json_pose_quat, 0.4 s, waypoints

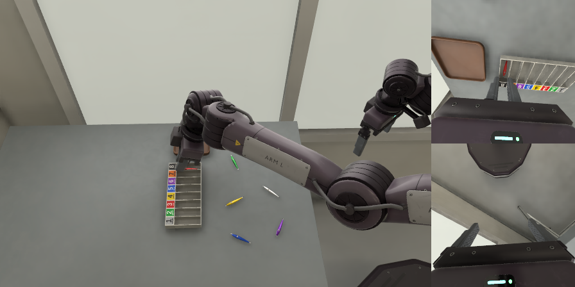R 443 -2 24, 0 0 -100, 0 100 0, 110. L 702 424 31, 20 26 -95, -79 61 0, 17. Camera 199 722 827, 48 -39 -78, -64 -77 -1
{"right": {"position": [0.443, -0.002, 0.024], "rotation": [0.001, 0.001, -1.000, 0.001], "gripper": 0.110}, "left": {"position": [0.702, 0.424, 0.031], "rotation": [0.149, -0.434, 0.885, 0.072], "gripper": 0.017}}

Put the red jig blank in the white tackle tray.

{"right": {"position": [0.444, -0.002, 0.024], "rotation": [0.000, 0.001, -1.000, 0.000]}, "left": {"position": [0.702, 0.425, 0.077], "rotation": [0.148, -0.434, 0.886, 0.072], "gripper": 0.030}}
